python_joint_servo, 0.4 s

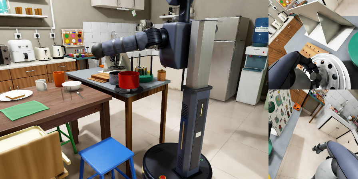R joints 109 61 -87 117 -104 82 -122, 516 -238 1133, 0 0 -100, 100 0 0, 95, tips 15 -8 124, 24 102 126, 7 101 125, -10 40 66, -22 39 60. L joints 64 59 -66 114 51 -72 51, 551 251 962, -1 0 -100, -100 5 1, 14, tips 15 -30 124, 24 -58 125, 6 -60 126, -10 -42 56, -21 -41 51. Torso joints 698. Base. Camera -848 843 1248, 83 -45 -32, -48 -88 0
right.servo_j([1.897, 1.058, -1.526, 2.051, -1.817, 1.434, -2.135])
right.gripper.move(0.095)
right.move_thumb(0.015, -0.008, 0.124)
right.move_index(0.024, 0.102, 0.126)
right.move_middle(0.007, 0.101, 0.125)
right.move_ring(-0.010, 0.040, 0.066)
right.move_little(-0.022, 0.039, 0.060)
left.servo_j([1.121, 1.035, -1.149, 1.989, 0.890, -1.262, 0.893])
left.gripper.move(0.014)
left.move_thumb(0.015, -0.030, 0.124)
left.move_index(0.024, -0.058, 0.125)
left.move_middle(0.006, -0.060, 0.126)
left.move_ring(-0.010, -0.042, 0.056)
left.move_little(-0.021, -0.041, 0.051)
torso.move(0.698)
base.move(0.000, 0.000, 0.000)

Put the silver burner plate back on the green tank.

right.servo_j([1.897, 1.059, -1.525, 2.051, -1.816, 1.435, -2.136])
right.gripper.move(0.094)
right.move_index(0.024, 0.101, 0.126)
right.move_ring(-0.010, 0.040, 0.065)
right.move_little(-0.021, 0.039, 0.059)
left.servo_j([1.267, 1.027, -1.120, 1.997, 1.019, -1.382, 0.864])
left.gripper.move(0.000)
left.move_thumb(0.016, -0.047, 0.119)
left.move_index(0.023, -0.051, 0.123)
left.move_middle(0.006, -0.050, 0.121)
left.move_ring(-0.011, -0.042, 0.056)
left.move_little(-0.021, -0.042, 0.051)
